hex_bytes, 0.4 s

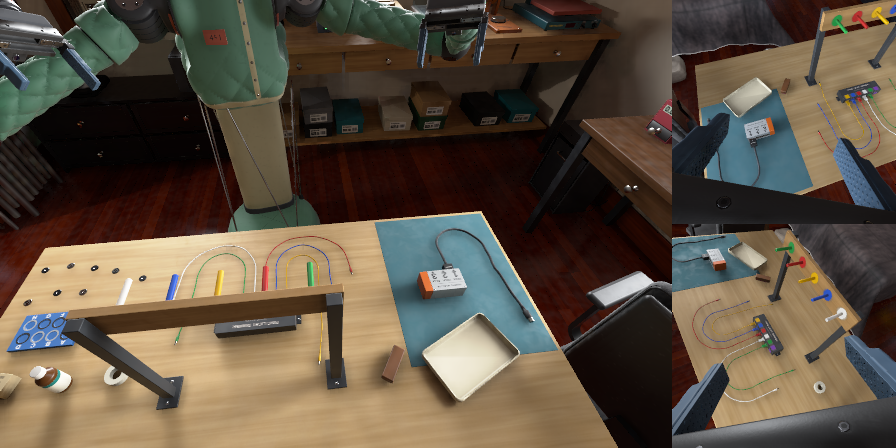R -471 234 541, 62 63 -46, -24 -41 -88, 110. L 228 259 688, -16 64 -75, -92 17 34, 99. Camera 1533, 0 74 67, 100 1 0

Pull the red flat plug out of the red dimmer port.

8037FF8038018017FF0007D8A0EAB984A7CC75D339
